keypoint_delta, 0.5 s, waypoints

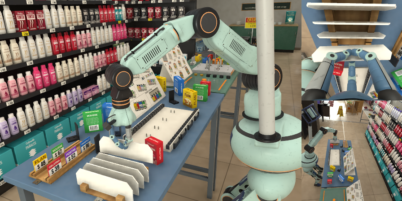R -110 456 784, 0 100 1, -57 -1 82, 0, tips 0 -6 146, 6 2 145, -9 6 147. Base. Camera 565, -1 35 94, 100 3 0

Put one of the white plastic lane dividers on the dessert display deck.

R542444593512500484489499518t500520487i476487480m528483479
